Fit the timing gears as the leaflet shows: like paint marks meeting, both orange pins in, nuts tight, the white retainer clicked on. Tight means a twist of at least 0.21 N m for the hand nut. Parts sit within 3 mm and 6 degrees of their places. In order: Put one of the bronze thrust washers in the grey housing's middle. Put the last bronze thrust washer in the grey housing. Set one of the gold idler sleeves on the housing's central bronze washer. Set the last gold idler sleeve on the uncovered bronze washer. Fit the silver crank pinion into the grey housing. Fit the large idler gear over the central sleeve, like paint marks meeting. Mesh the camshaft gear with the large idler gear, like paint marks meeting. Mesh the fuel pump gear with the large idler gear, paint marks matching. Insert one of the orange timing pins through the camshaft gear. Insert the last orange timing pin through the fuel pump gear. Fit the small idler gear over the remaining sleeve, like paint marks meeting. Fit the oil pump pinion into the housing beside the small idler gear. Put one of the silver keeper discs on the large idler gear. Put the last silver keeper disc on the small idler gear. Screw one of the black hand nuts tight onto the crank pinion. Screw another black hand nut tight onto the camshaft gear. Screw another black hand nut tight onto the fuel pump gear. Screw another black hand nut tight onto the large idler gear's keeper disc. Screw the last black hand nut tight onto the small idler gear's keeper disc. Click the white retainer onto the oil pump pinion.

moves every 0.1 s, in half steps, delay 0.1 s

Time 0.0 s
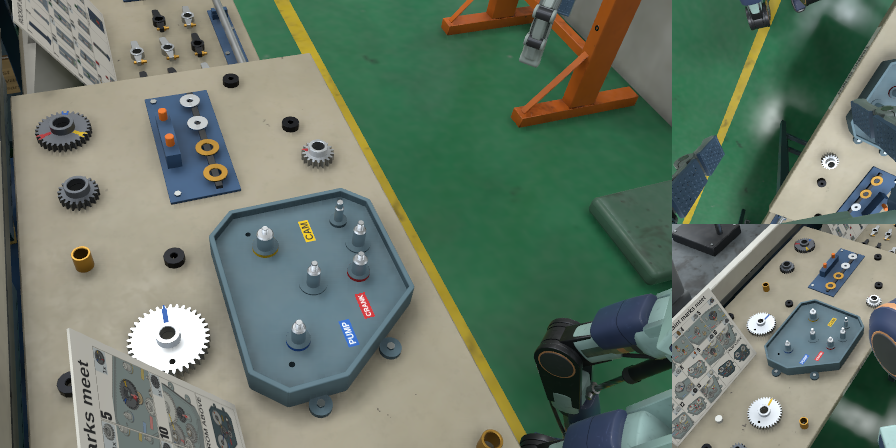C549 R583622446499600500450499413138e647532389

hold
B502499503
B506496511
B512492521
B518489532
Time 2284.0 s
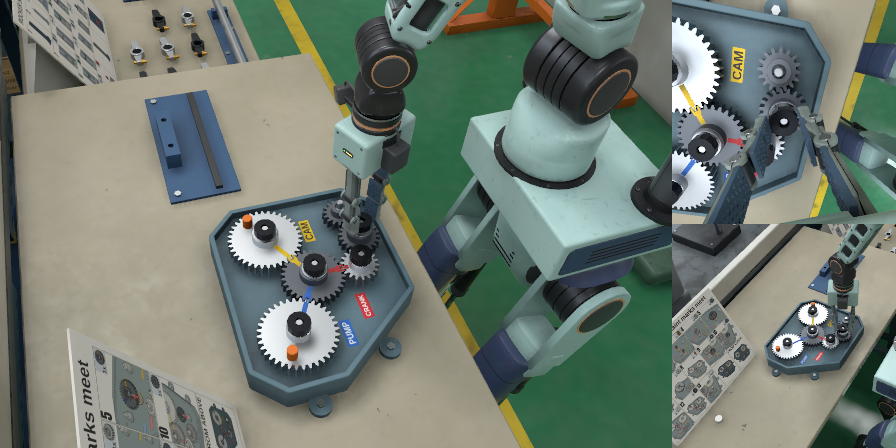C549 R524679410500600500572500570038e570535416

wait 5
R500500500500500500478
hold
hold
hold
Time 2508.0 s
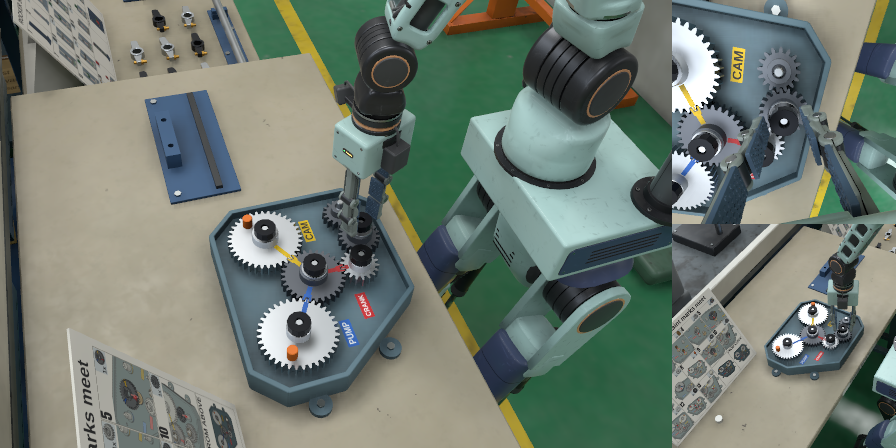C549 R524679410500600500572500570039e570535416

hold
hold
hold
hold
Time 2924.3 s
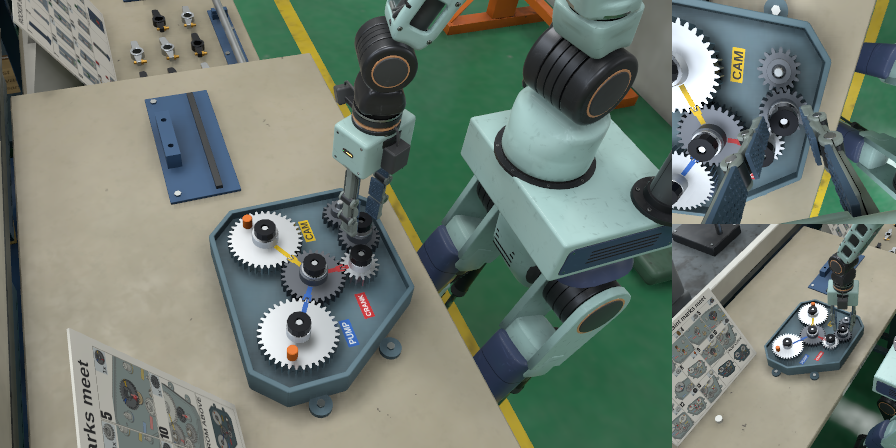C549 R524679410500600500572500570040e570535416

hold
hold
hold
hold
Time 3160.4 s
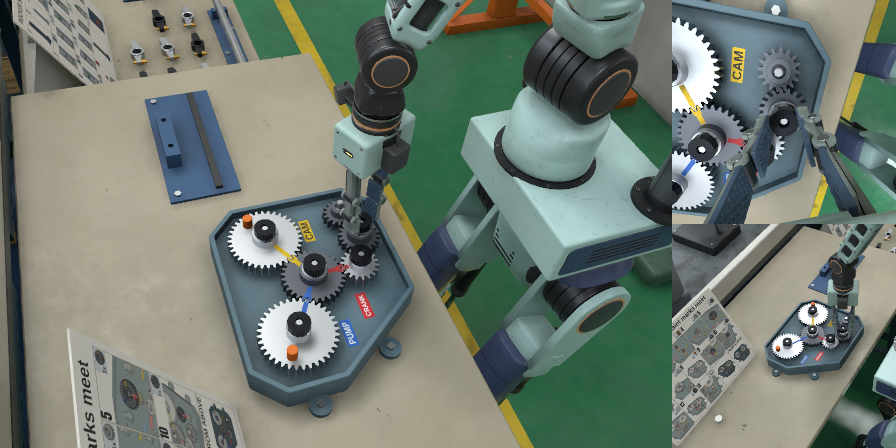C549 R524679410500600500572500570031e570535416

hold
hold
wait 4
R500500500500500500478
hold
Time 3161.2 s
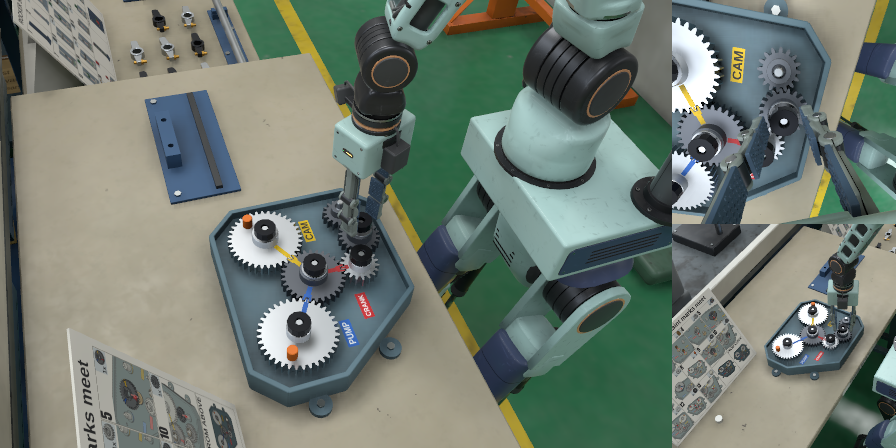C549 R524679410500600500572500570041e570535416

hold
hold
hold
hold
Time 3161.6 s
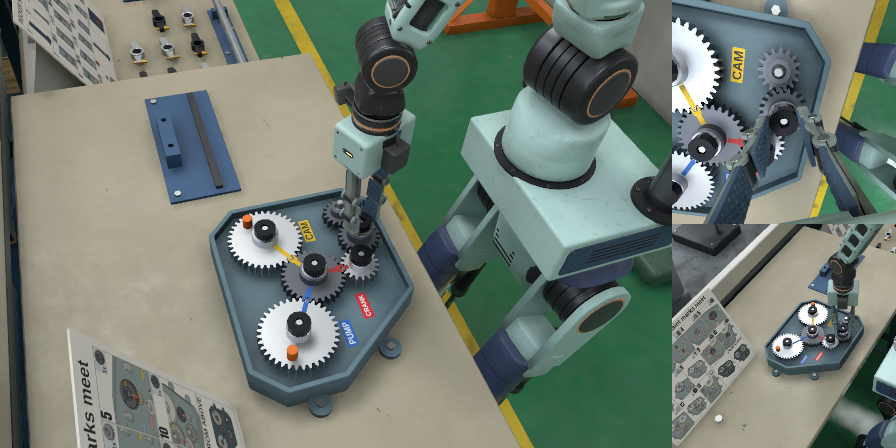C549 R524679410500600500572500570032e570535416

hold
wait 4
R500500500500500500514
R500500500500500500509
hold
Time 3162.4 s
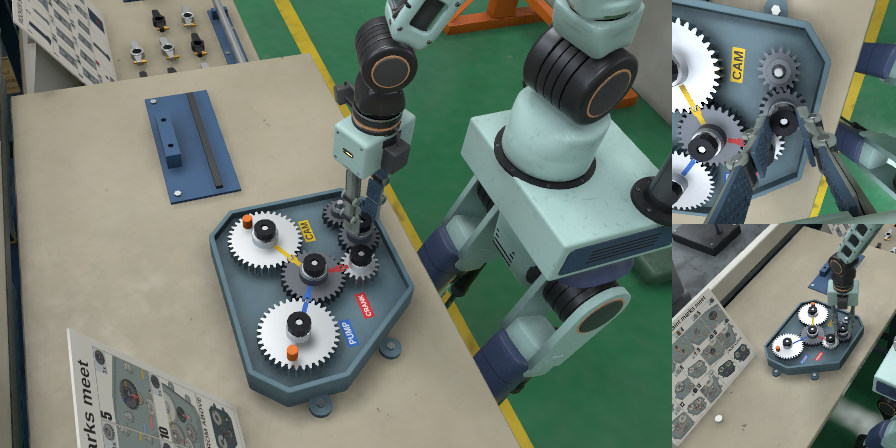C549 R524679410500600500572500570034e570535416

hold
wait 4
R500500500500500500478
hold
hold
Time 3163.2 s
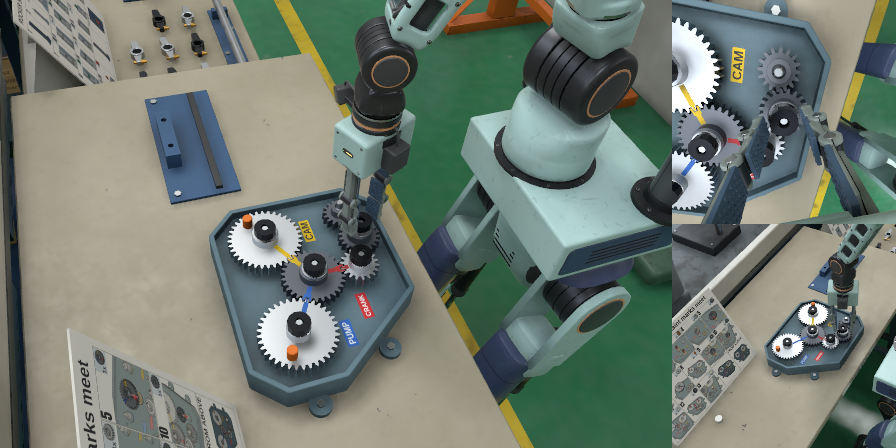C549 R524679410500600500572500570039e570535416

hold
hold
hold
hold
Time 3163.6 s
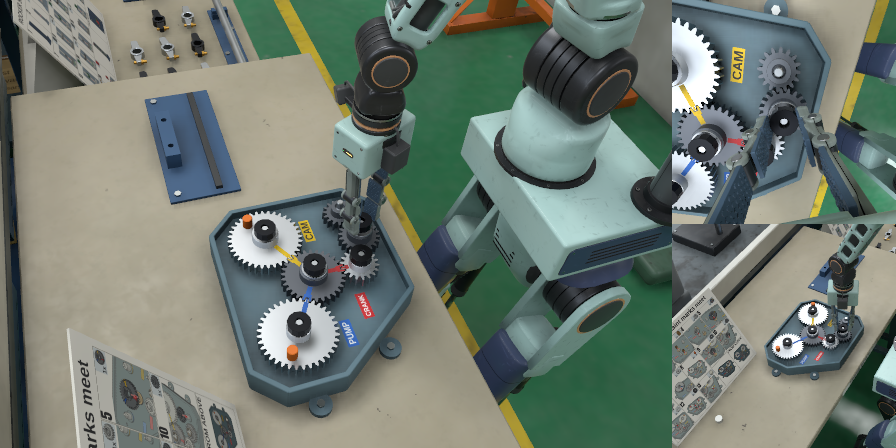C549 R524679410500600500572500570031e570535416

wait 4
R500500500500500500514
R500500500500500500509
hold
hold
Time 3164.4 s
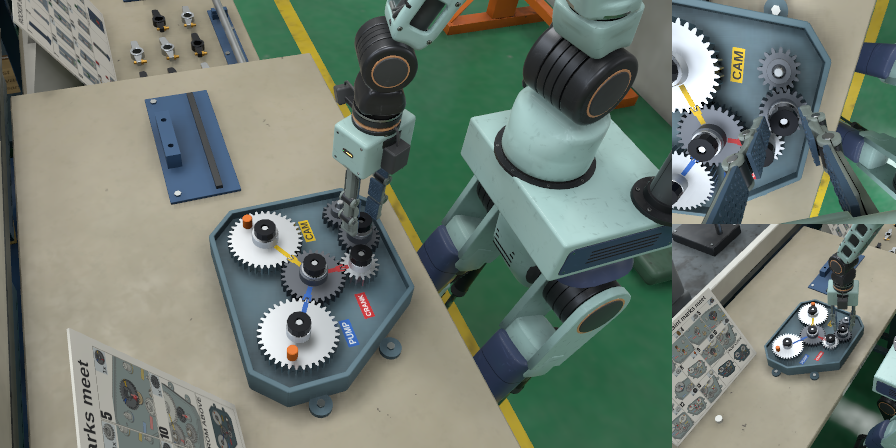C549 R524679410500600500572500570041e570535416

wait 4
R500500500500500500478
hold
hold
hold
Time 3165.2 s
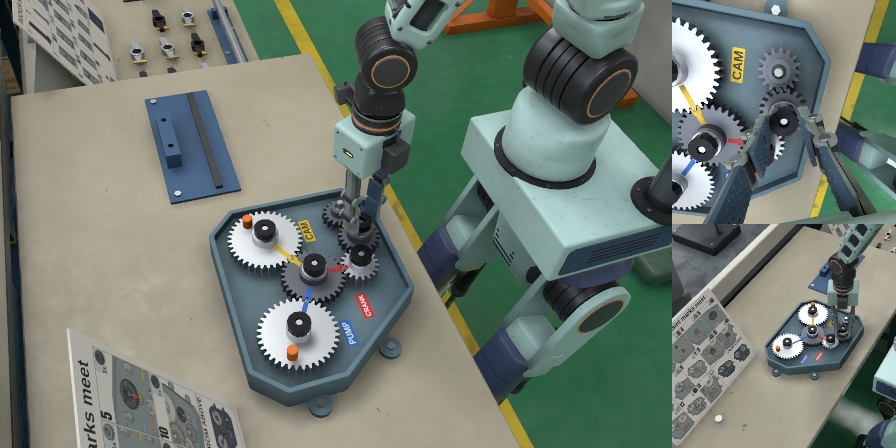C549 R524679410500600500572500570032e570535416

hold
hold
hold
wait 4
R500500500500500500514
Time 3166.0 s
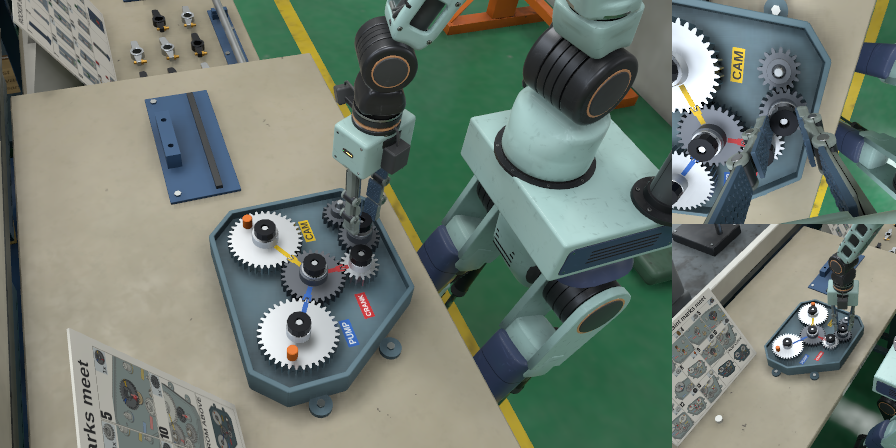C549 R524679410500600500572500570031e570535416

R500500500500500500509
hold
hold
hold
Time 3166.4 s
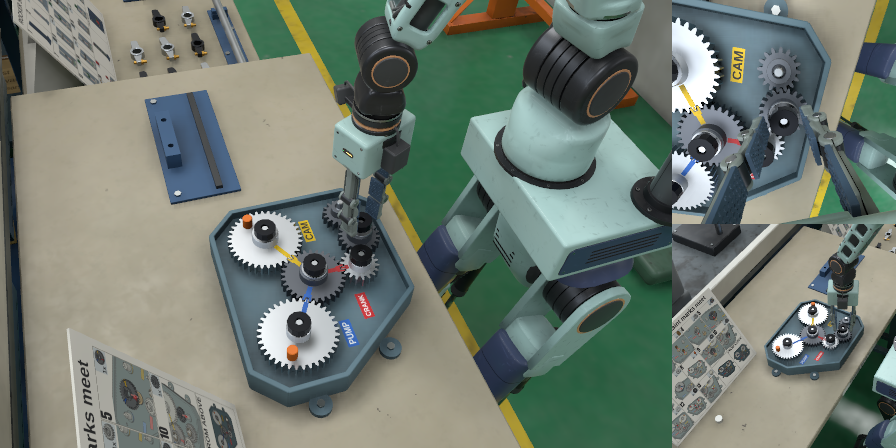C549 R524679410500600500572500570041e570535416

hold
hold
hold
R500500500500500500478
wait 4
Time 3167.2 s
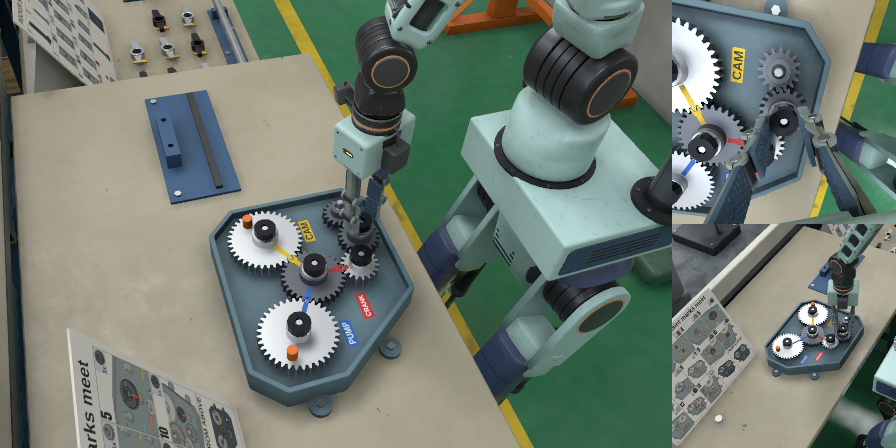C549 R524679410500600500572500570032e570535416

hold
hold
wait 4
R500500500500500500514
R500500500500500500509
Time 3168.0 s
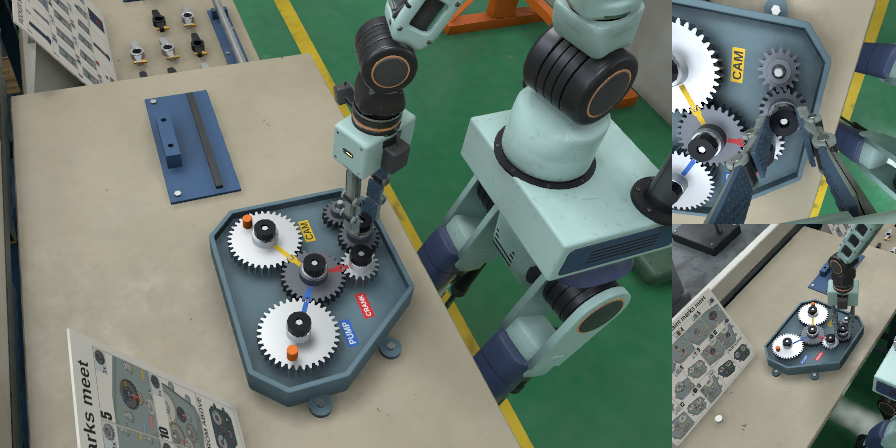C549 R524679410500600500572500570031e570535416

hold
hold
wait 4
R500500500500500500478
hold
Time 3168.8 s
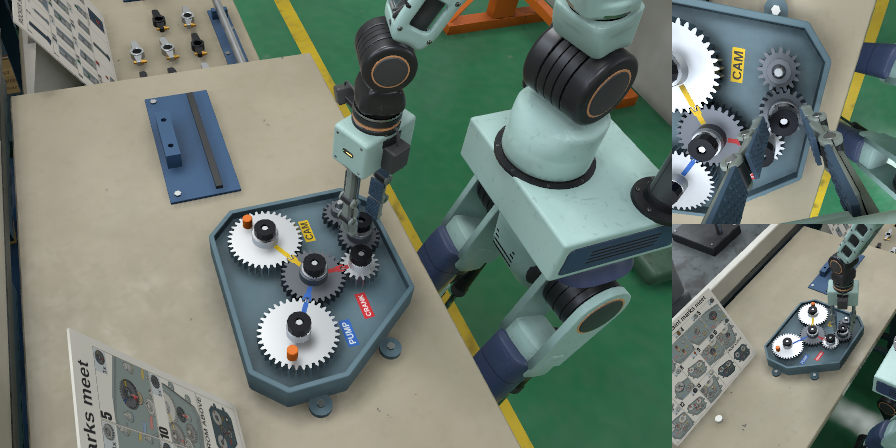C549 R524679410500600500572500570040e570535416

hold
hold
hold
hold
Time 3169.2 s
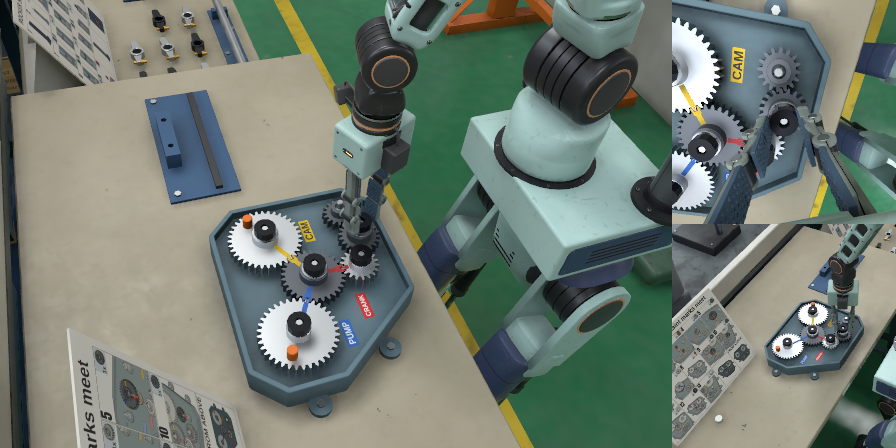C549 R524679410500600500572500570032e570535416

hold
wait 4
R500500500500500500514
R500500500500500500509
hold
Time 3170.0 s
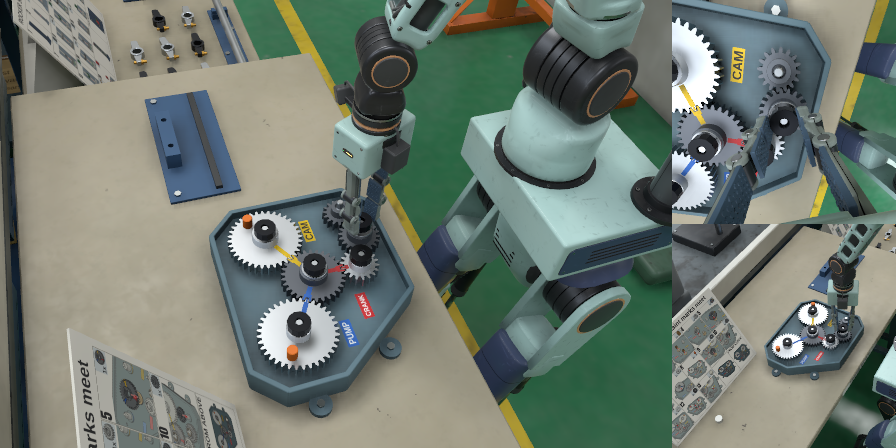C549 R524679410500600500572500570035e570535416

hold
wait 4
R500500500500500500478
hold
hold
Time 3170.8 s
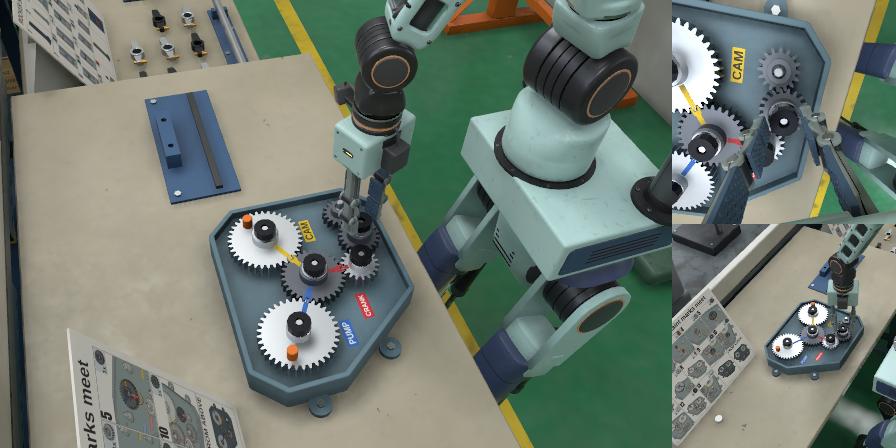C549 R524679410500600500572500570034e570535416

hold
hold
hold
hold
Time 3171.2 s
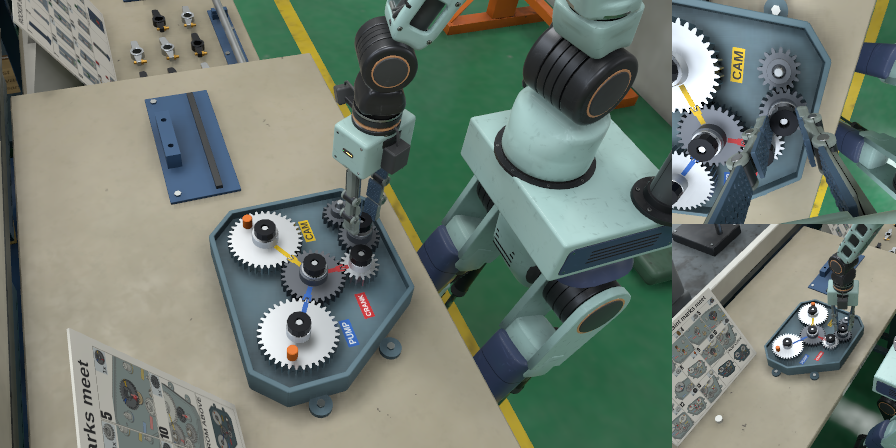C549 R524679410500600500572500570031e570535416

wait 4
R500500500500500500515
R500500500500500500509
hold
hold
hold
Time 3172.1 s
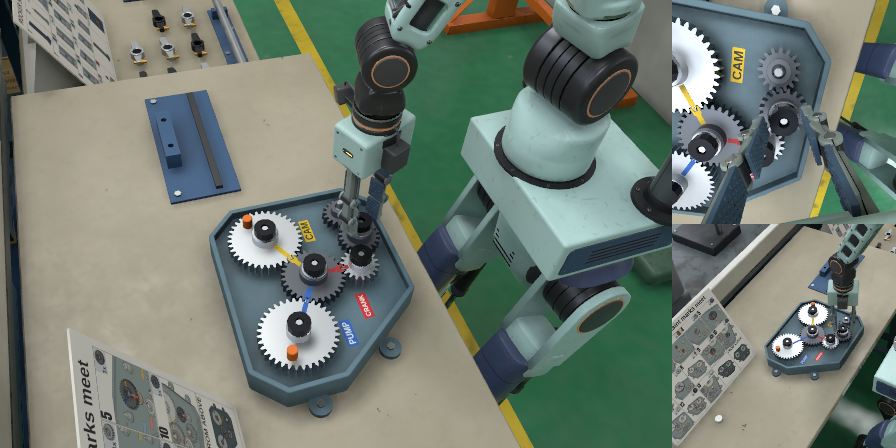C549 R524679410500600500572500570041e570535416

hold
hold
hold
R500500500500500500478
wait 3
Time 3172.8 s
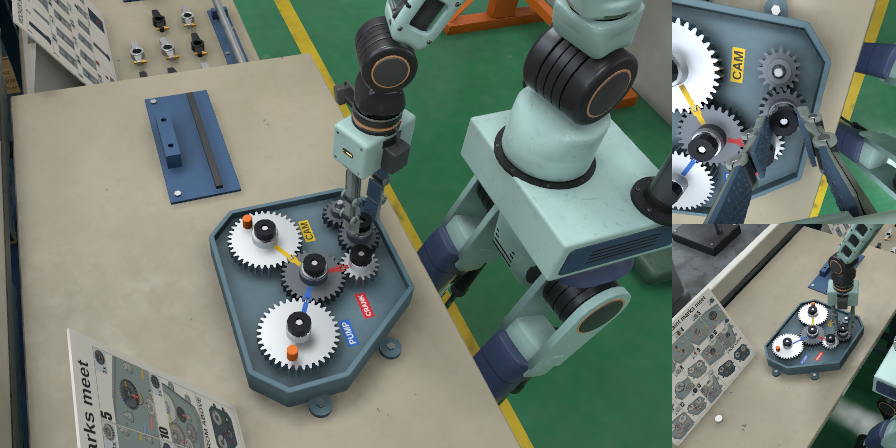C549 R524679410500600500572500570032e570535416

hold
hold
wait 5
R500500500500500500515
R500500500500500500509
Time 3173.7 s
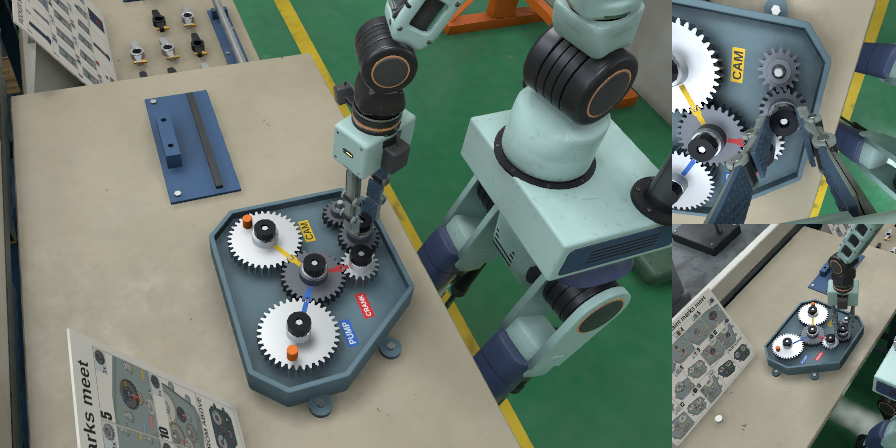C549 R524679410500600500572500570031e570535416

hold
hold
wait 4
R500500500500500500478
hold
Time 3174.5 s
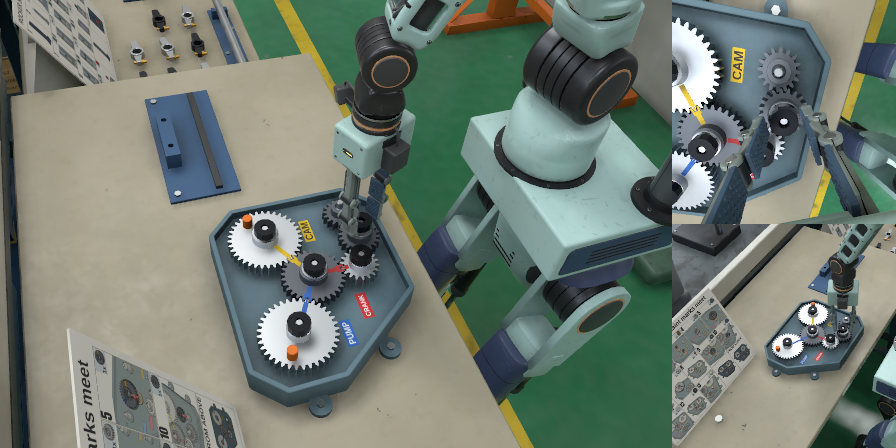C549 R524679410500600500572500570041e570535416

hold
hold
hold
hold
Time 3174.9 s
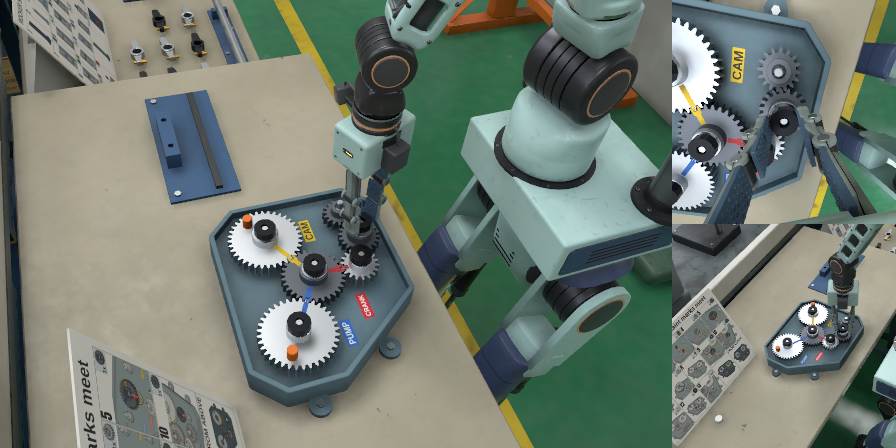C549 R524679410500600500572500570032e570535416

hold
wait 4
R500500500500500500515
R500500500500500500509
hold
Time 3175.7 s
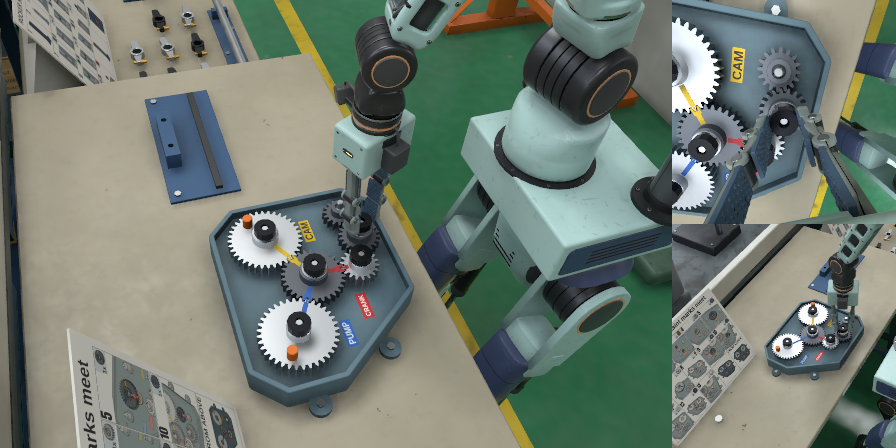C549 R524679410500600500572500570035e570535416

hold
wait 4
R500500500500500500478
hold
hold
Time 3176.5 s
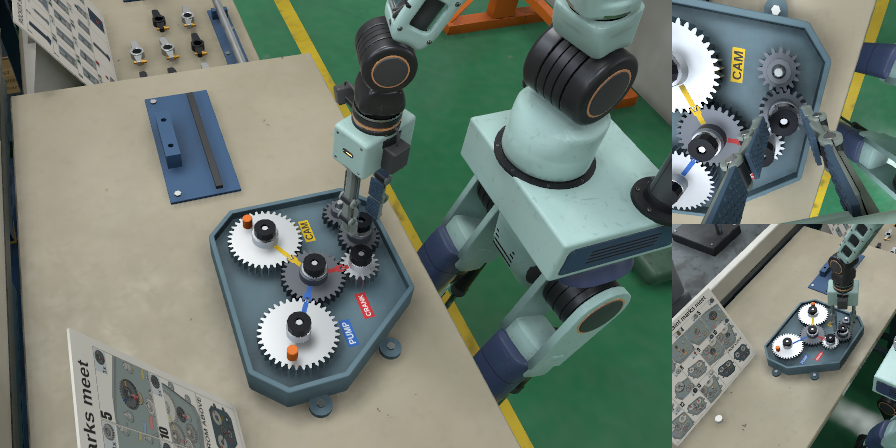C549 R524679410500600500572500570039e570535416

hold
hold
hold
hold
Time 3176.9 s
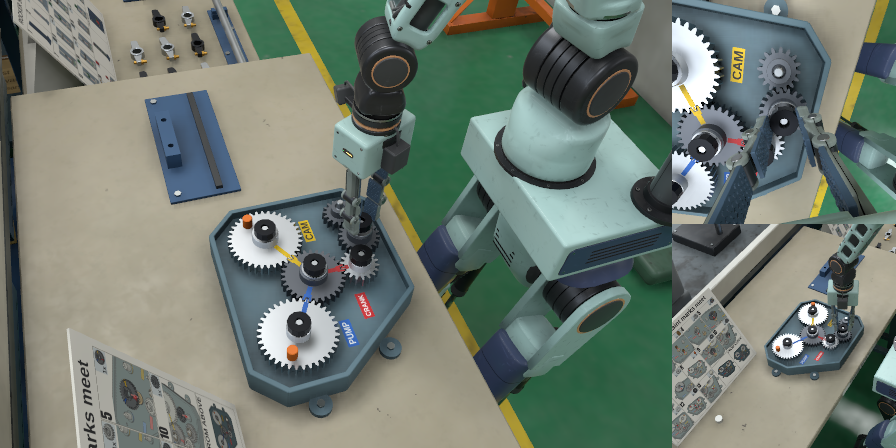C549 R524679410500600500572500570031e570535416

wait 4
R500500500500500500515
R500500500500500500509
hold
hold
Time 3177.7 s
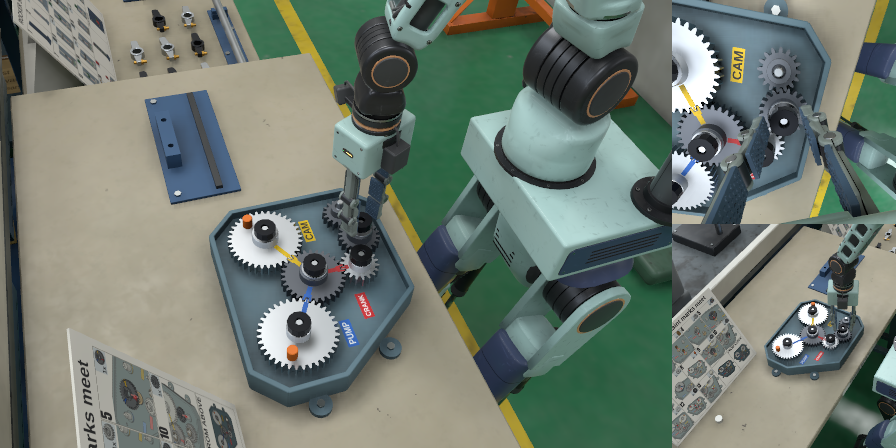C549 R524679410500600500572500570040e570535416

hold
hold
hold
hold
R500500500500500500478
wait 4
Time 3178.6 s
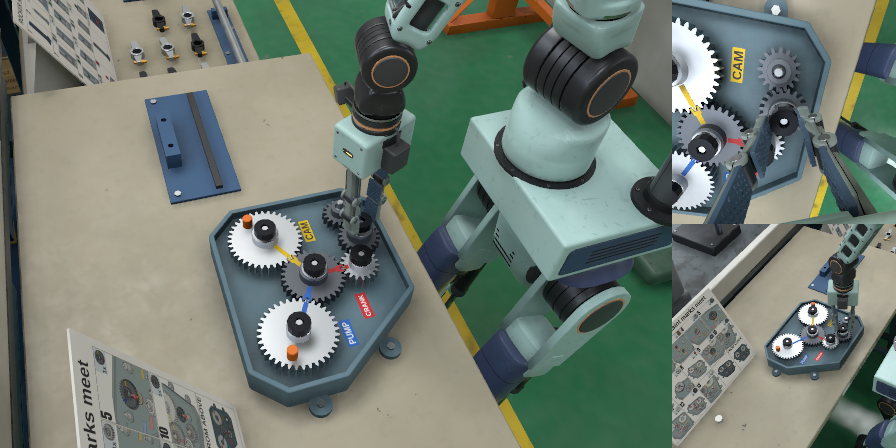C549 R524679410500600500572500570032e570535416

hold
hold
hold
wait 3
R500500500500500500514
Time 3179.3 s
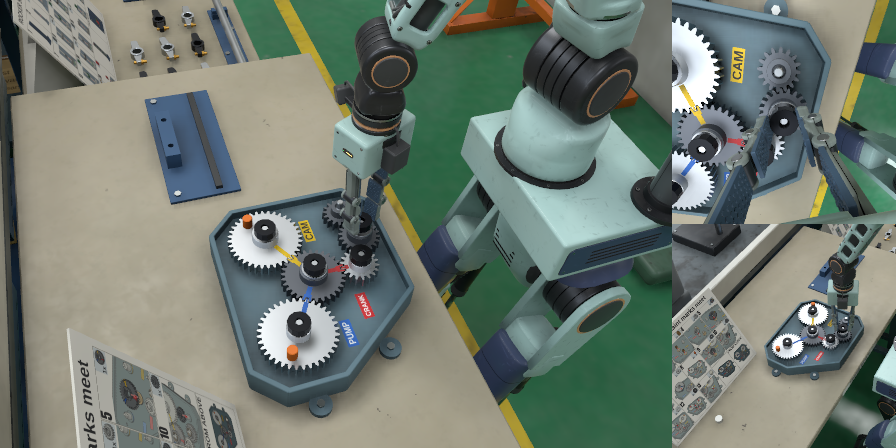C549 R524679410500600500572500570031e570535416

R500500500500500500509
hold
hold
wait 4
R500500500500500500478
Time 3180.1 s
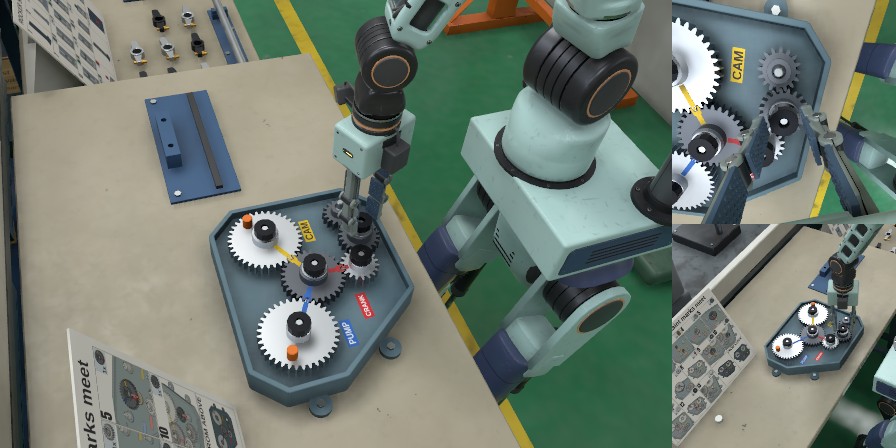C549 R524679410500600500572500570040e570535416

hold
hold
hold
hold
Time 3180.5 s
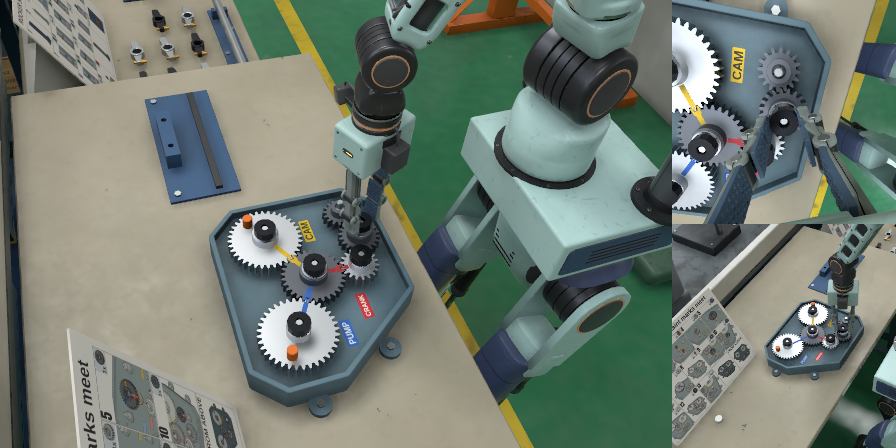C549 R524679410500600500572500570032e570535416

hold
hold
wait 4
R500500500500500500515
R500500500500500500509
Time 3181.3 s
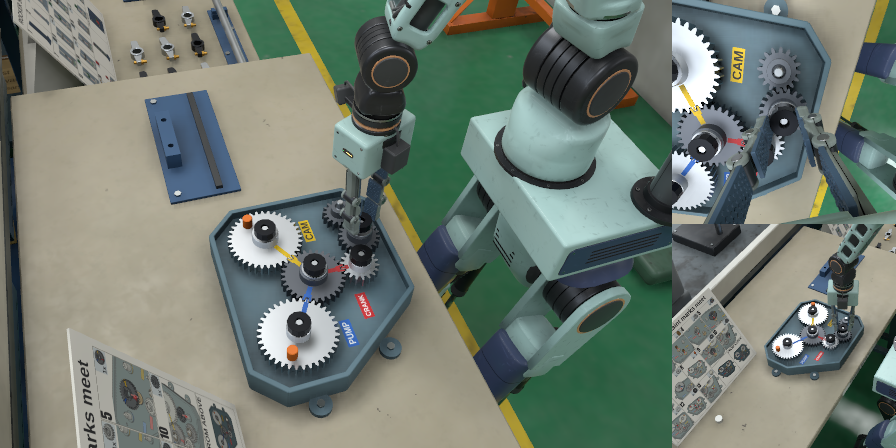C549 R524679410500600500572500570031e570535416

hold
hold
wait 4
R500500500500500500478
hold
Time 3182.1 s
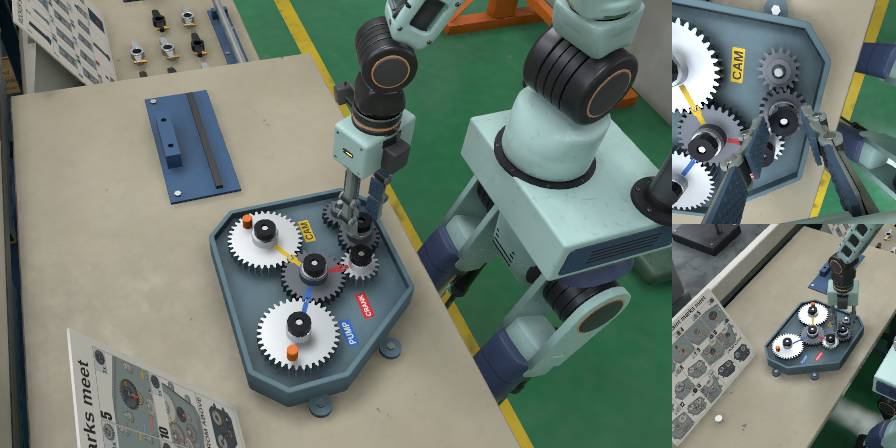C549 R524679410500600500572500570041e570535416

hold
hold
hold
hold
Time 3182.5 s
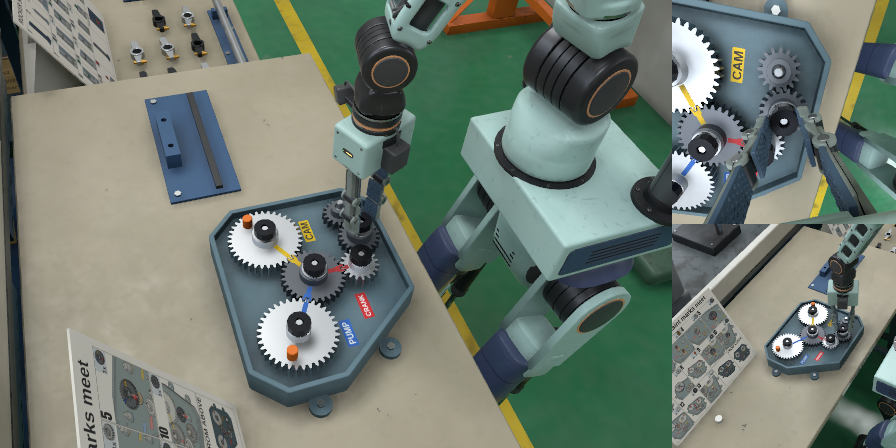C549 R524679410500600500572500570032e570535416

hold
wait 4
R500500500500500500514
R500500500500500500509
hold
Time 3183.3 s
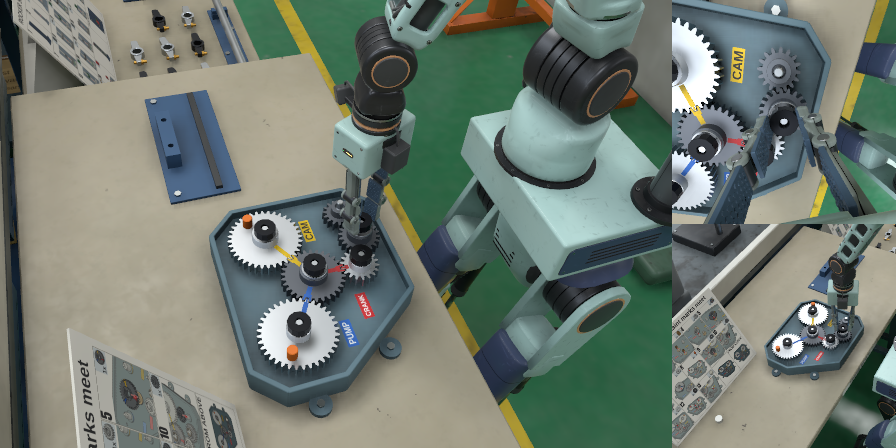C549 R524679410500600500572500570034e570535416

hold
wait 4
R500500500500500500478
hold
hold
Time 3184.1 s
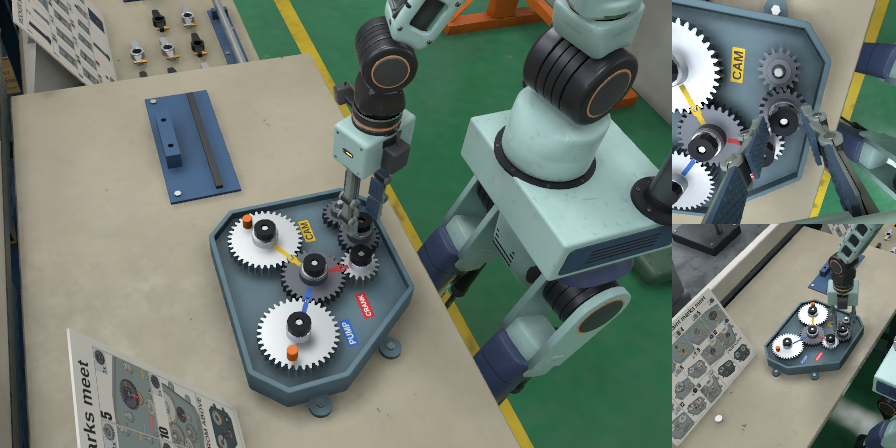C549 R524679410500600500572500570040e570535416

hold
hold
hold
hold
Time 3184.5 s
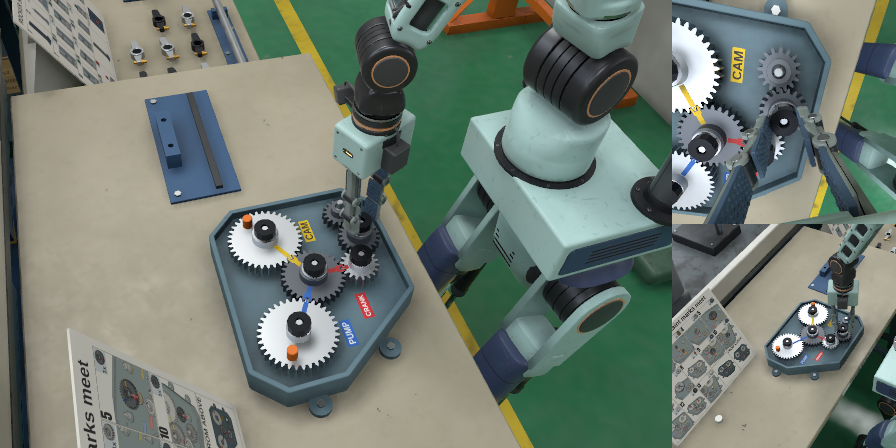C549 R524679410500600500572500570032e570535416

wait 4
R500500500500500500515
R500500500500500500509
hold
hold
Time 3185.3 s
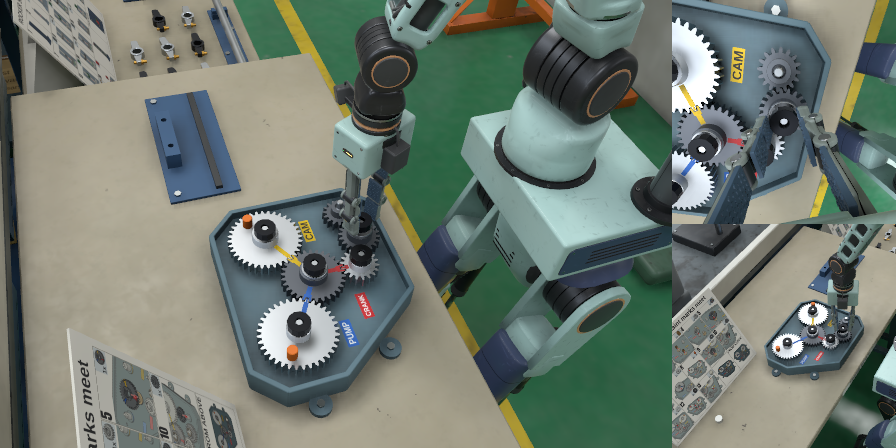C549 R524679410500600500572500570037e570535416

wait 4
R500500500500500500478
hold
hold
hold
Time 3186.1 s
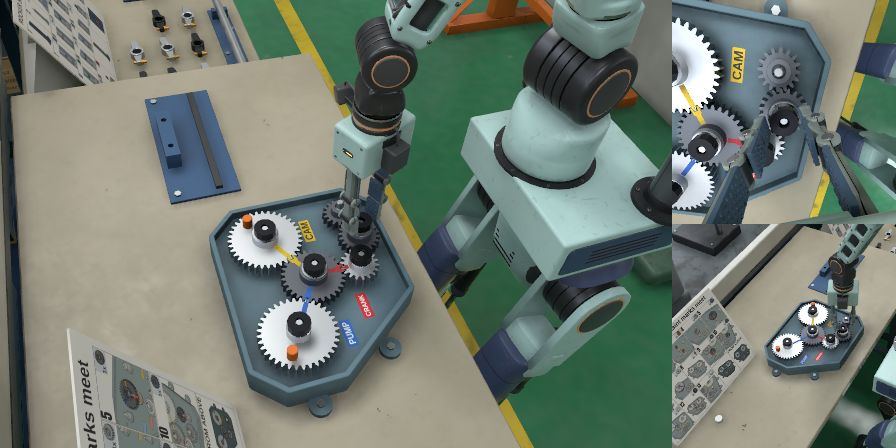C549 R524679410500600500572500570033e570535416

hold
hold
hold
hold
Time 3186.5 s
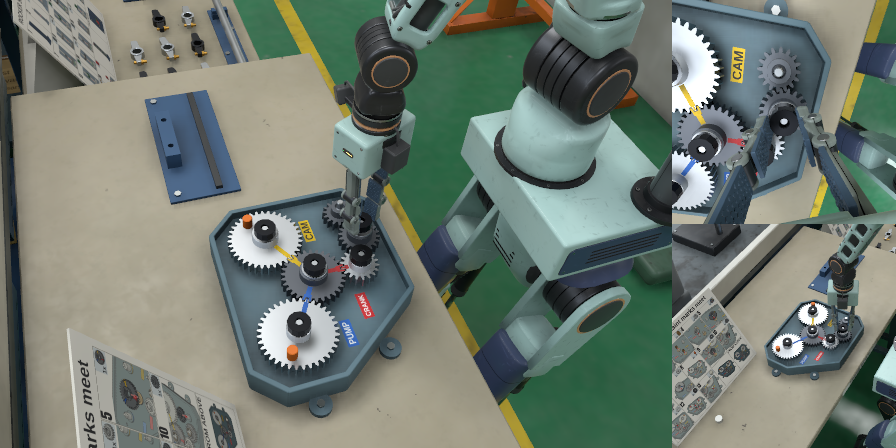C549 R524679410500600500572500570031e570535416

hold
hold
hold
R500500500500500500514
R500500500500500500509
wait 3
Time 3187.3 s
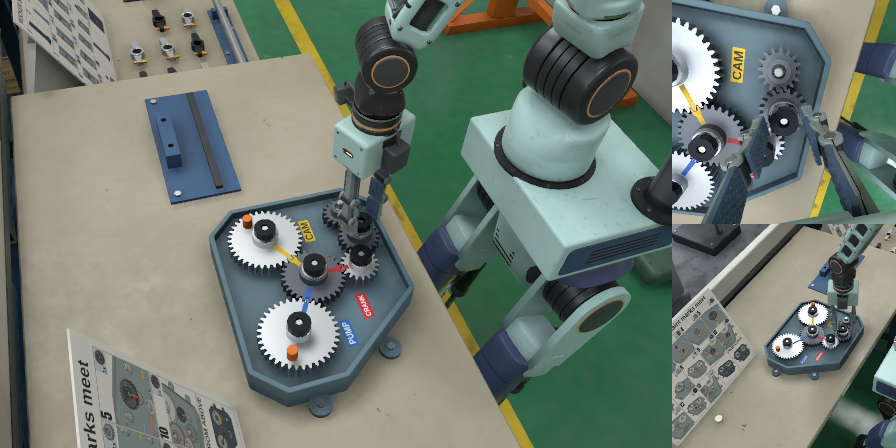C549 R524679410500600500572500570041e570535416

hold
hold
hold
R500500500500500500478
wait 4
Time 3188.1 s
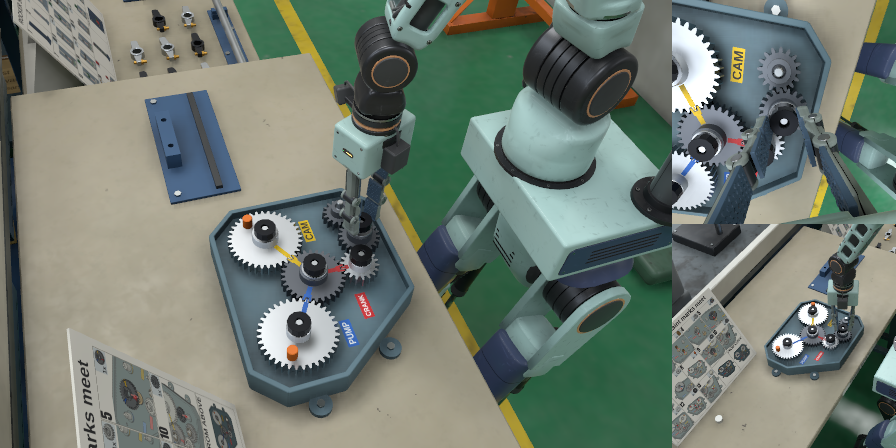C549 R524679410500600500572500570032e570535416

hold
hold
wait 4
R500500500500500500514
R500500500500500500509
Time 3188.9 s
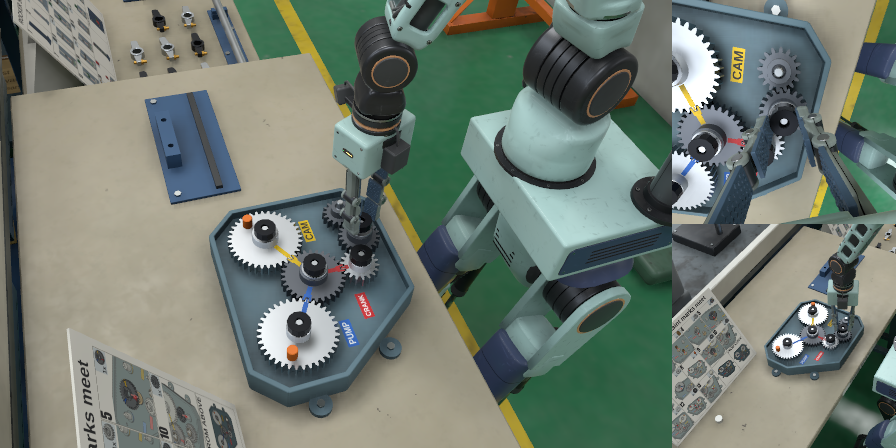C549 R524679410500600500572500570031e570535416

hold
hold
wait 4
R500500500500500500478
hold
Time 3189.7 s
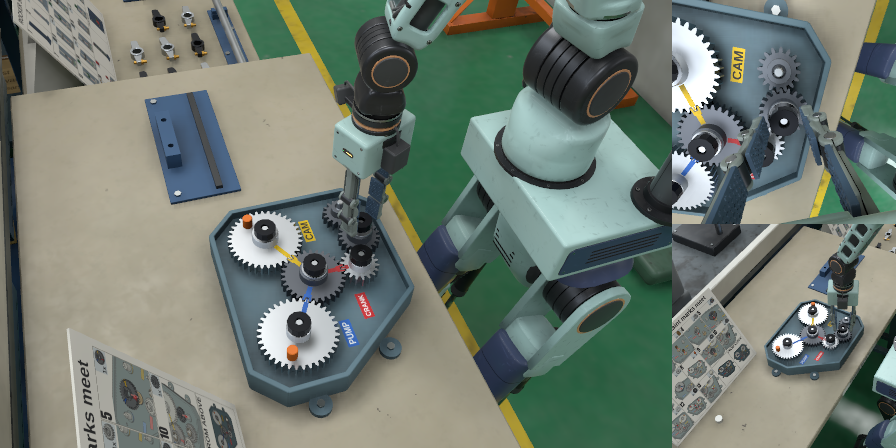C549 R524679410500600500572500570040e570535416

hold
hold
hold
hold
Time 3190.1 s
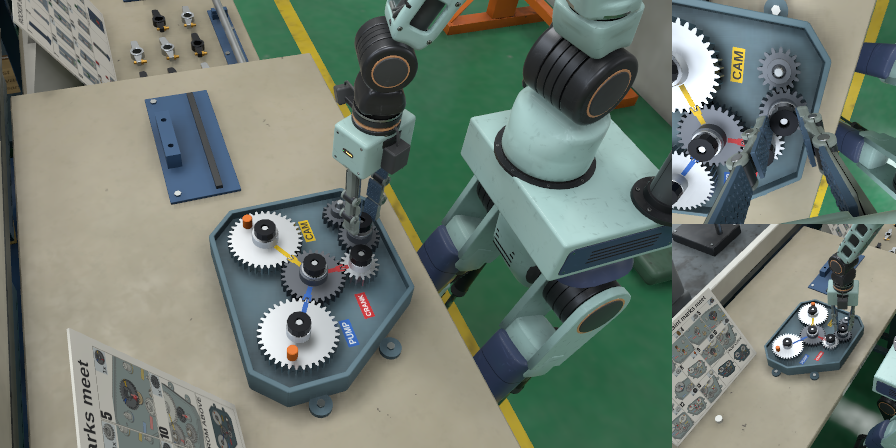C549 R524679410500600500572500570032e570535416

hold
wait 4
R500500500500500500514
R500500500500500500509
hold
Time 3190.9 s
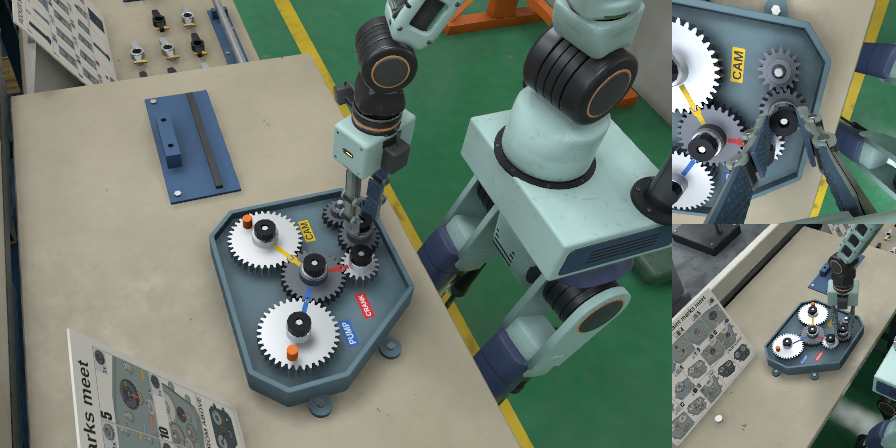C549 R524679410500600500572500570035e570535416

hold
hold
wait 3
R500500500500500500478
hold
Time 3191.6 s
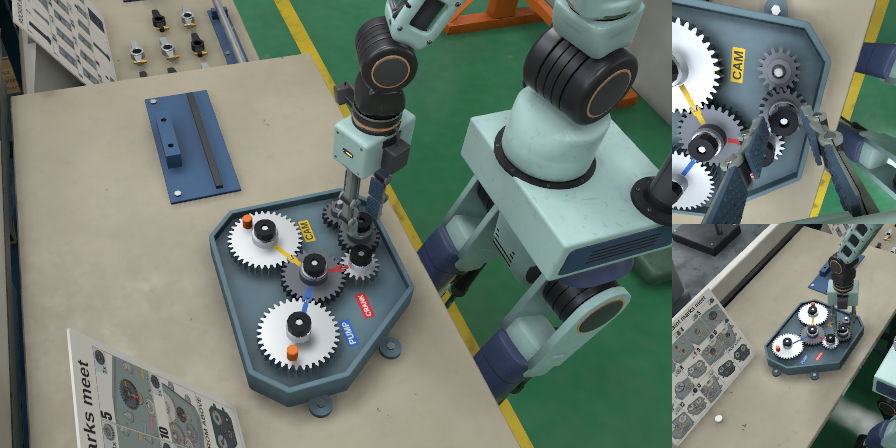C549 R524679410500600500572500570040e570535416

hold
hold
hold
hold
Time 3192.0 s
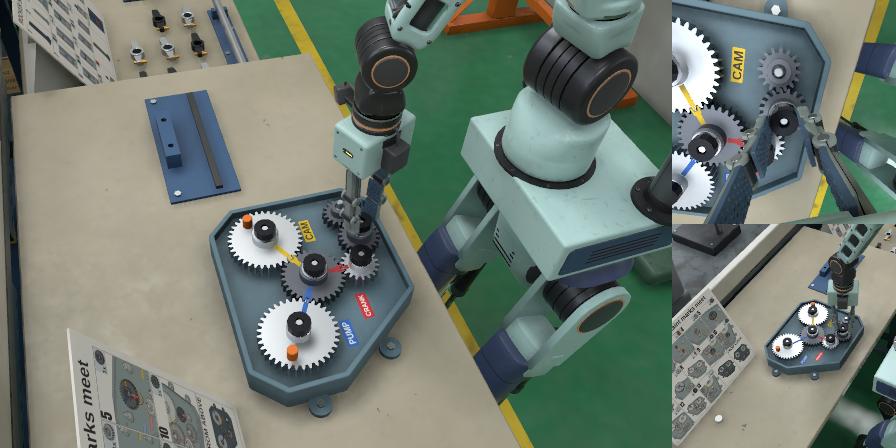C549 R524679410500600500572500570032e570535416

hold
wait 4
R500500500500500500515
R500500500500500500509
hold
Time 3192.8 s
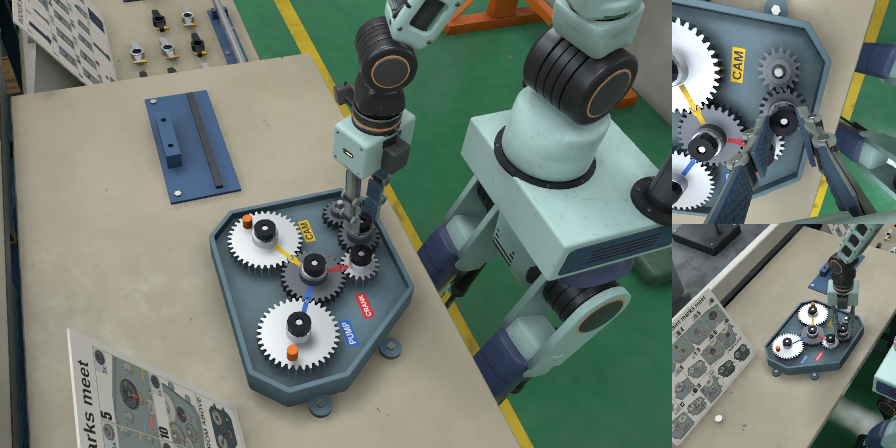C549 R524679410500600500572500570034e570535416

hold
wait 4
R500500500500500500478
hold
hold
